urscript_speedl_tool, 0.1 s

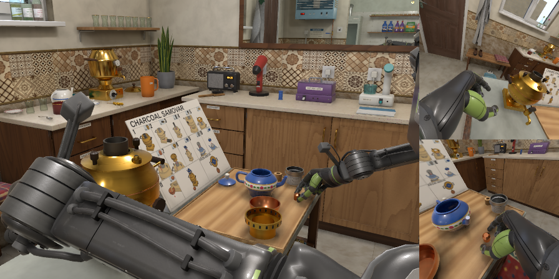R 282 494 1063, -63 77 5, 8 0 100, 21, tips 15 22 125, 15 72 125, 7 43 74, -10 40 66, -22 39 59. L -199 245 481, 19 58 79, 97 0 -23, 24, tips 15 -20 124, 15 -74 125, 7 -44 74, -10 -40 66, -22 -39 59. Base. Camera 1279, 0 28 96, 100 0 0

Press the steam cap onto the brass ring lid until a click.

speedl(in_tool([0.000, 0.000, 0.000, 0.00, 0.00, 0.00]), a=5) # right
rq_move(221) # right
set_thumb([0.000, 0.000, 0.000]) # right
set_index([0.000, 0.000, 0.000]) # right
set_middle([0.000, 0.000, 0.000]) # right
set_ring([0.000, 0.000, 0.000]) # right
set_little([0.000, 0.000, 0.000]) # right
speedl(in_tool([0.000, 0.000, 0.000, 0.00, 0.00, 0.00]), a=5) # left
rq_move(190) # left
set_thumb([0.000, 0.000, 0.000]) # left
set_index([0.000, 0.000, 0.000]) # left
set_middle([0.000, 0.000, 0.000]) # left
set_ring([0.000, 0.000, 0.000]) # left
set_little([0.000, 0.000, 0.000]) # left
set_base([0.000, 0.000, 0.00])
